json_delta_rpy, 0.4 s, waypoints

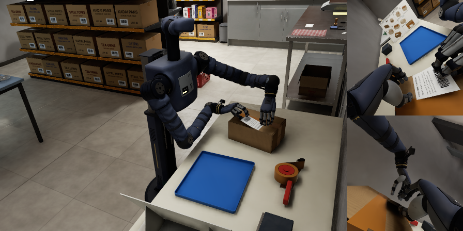R 410 146 924, 87 0 -50, 50 -4 87, 20, tips 15 28 124, 24 63 126, 6 63 125, -10 40 66, -21 39 60. L 522 142 925, 0 0 -100, -18 98 0, 34, tips 15 -23 124, 21 -72 125, 4 -72 125, -13 -73 122, -27 -74 109. Base. Camera 979 -1222 1786, -54 68 -49, 81 58 -9

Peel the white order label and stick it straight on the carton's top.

{"right": {"position": {"x": 0.1, "y": 5.4, "z": -0.6}, "grip": 0.21, "thumb": {"thumb_x": 0.0, "thumb_y": -1.0, "thumb_z": 1.0}, "index": {"index_x": 0.0, "index_y": -0.1, "index_z": 0.0}, "middle": {"middle_x": 0.0, "middle_y": -0.8, "middle_z": -0.9}, "ring": {"ring_x": -0.1, "ring_y": 0.0, "ring_z": -0.2}, "little": {"little_x": 0.3, "little_y": 0.0, "little_z": 0.1}}, "left": {"position": {"x": -29.6, "y": 1.8, "z": -11.0}, "thumb": {"thumb_x": 0.1, "thumb_y": 0.3, "thumb_z": 0.1}, "index": {"index_x": 0.0, "index_y": -0.2, "index_z": 0.0}, "middle": {"middle_x": 0.0, "middle_y": -0.2, "middle_z": 0.1}, "ring": {"ring_x": 0.0, "ring_y": 0.1, "ring_z": 0.0}, "little": {"little_x": -0.1, "little_y": -0.4, "little_z": 0.0}}, "base": {"forward": -0.1, "left": 0.0, "turn_left": 0.0}}
